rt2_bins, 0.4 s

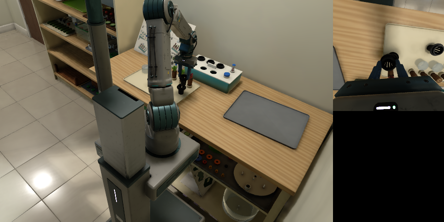R 468 199 141, 0 0 -100, -21 98 0, 39. Base. Camera -504 -473 906, 59 47 -66, 65 -76 4

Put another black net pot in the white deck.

0 194 114 146 128 129 130 178 128 128 128
